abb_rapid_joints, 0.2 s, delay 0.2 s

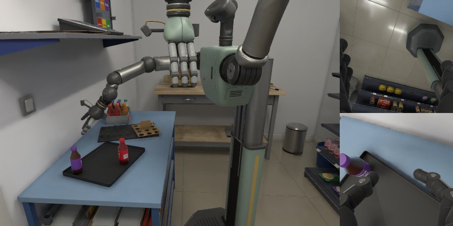R joints 87 21 -99 72 -49 -27 -143, 777 -82 191, 64 8 -77, 14 -99 1, 49, tips 0 -35 145, 23 102 129, 0 32 147, -23 103 129. L joints 4 147 5 101 -84 57 -165, 385 458 541, 0 0 -100, 0 -100 0, 126, tips 0 76 145, 23 -74 147, 0 -74 147, -23 -74 147. Torso joints 836. Base. Camera 509 1040 636, -16 -93 -32, -98 17 -1
T_ROB_R: MoveAbsJ [87.1,20.7,-98.8,72.4,-49.2,-26.7,-143.5], vmax, fine, tool0;
T_ROB_R: g_MoveTo 49.3;
T_ROB_R: Set_thumb [0.0,-34.6,144.7];
T_ROB_R: Set_index [23.0,102.5,129.4];
T_ROB_R: Set_middle [0.0,32.4,146.5];
T_ROB_R: Set_ring [-23.0,102.6,129.0];
T_ROB_L: MoveAbsJ [3.7,146.7,4.8,100.6,-84.5,57.0,-165.5], vmax, fine, tool0;
T_ROB_L: g_MoveTo 126.1;
T_ROB_L: Set_thumb [0.0,75.7,144.9];
T_ROB_L: Set_index [23.0,-74.1,146.5];
T_ROB_L: Set_middle [0.0,-74.1,146.5];
T_ROB_L: Set_ring [-23.0,-74.1,146.5];
Set_torso [835.8];
Set_base [0.0,0.0,0.0];

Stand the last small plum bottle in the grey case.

T_ROB_R: MoveAbsJ [86.3,6.9,-99.8,55.7,-45.4,-19.7,-150.7], vmax, fine, tool0;
T_ROB_R: g_MoveTo 49.5;
T_ROB_R: Set_thumb [0.0,-35.0,144.8];
T_ROB_R: Set_index [23.0,102.5,129.6];
T_ROB_R: Set_middle [0.0,32.2,146.2];
T_ROB_R: Set_ring [-23.0,101.8,129.8];
T_ROB_L: MoveAbsJ [3.7,146.8,4.9,100.7,-84.5,57.1,-165.5], vmax, fine, tool0;
